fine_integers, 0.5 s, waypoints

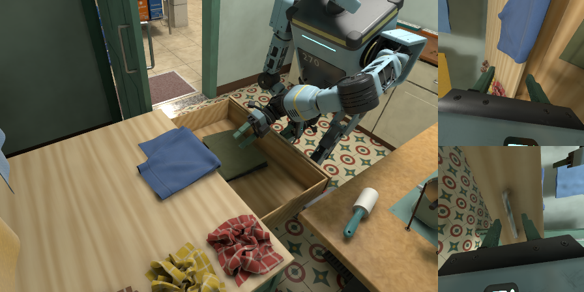R 244 1 71, 98 0 -21, 21 -1 98, 44. L 595 84 269, 89 -1 -46, -46 0 -89, 66. Base. Camera 1137 684 974, -44 -59 -68, -82 56 4
24392,94,7064,13718,13616,11095,4374,59476,8355,26904,-15530,15597,-9497,6642,0,0,0

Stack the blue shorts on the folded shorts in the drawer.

24399,-1776,12724,13559,13499,11196,4374,59490,8353,26932,-15531,15593,-9500,6642,2,4,-1
